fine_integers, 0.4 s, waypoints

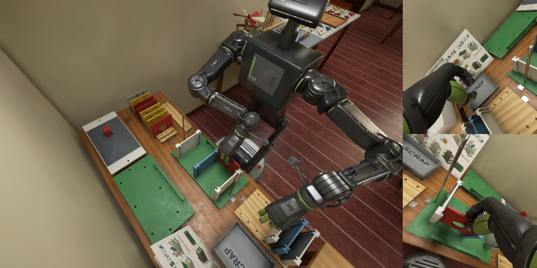R 396 127 166, -2 -2 -100, 100 -2 -2, 1, tips 15 38 125, 24 54 125, 6 55 126, -10 43 56, -22 42 51. L 502 400 289, 0 -1 -100, -97 26 0, 20, tips 15 -29 125, 23 -65 125, 6 -64 125, -10 -40 66, -22 -39 60. Base. Camera 779 336 939, -39 -42 -82, -76 64 4
39624,12730,16598,-22380,-22006,417,120,1518,3839,12450,2410,5446,12539,633,5472,12561,-1014,4269,5581,-2208,4201,5065,50223,39988,28928,19114,-24809,76,2021,1473,-2934,12452,2341,-6467,12503,647,-6442,12549,-986,-4044,6609,-2152,-3913,5963,0,0,0

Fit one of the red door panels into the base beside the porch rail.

39647,12701,12214,-22408,-22013,317,1,1603,5314,11926,2264,4828,12315,545,4665,12152,-1065,4217,5643,-2170,4203,5052,50194,39996,28949,19114,-24806,74,2051,1471,-2945,12452,2342,-6474,12502,653,-6504,12557,-990,-4042,6566,-2156,-3933,5960,-5,2,1
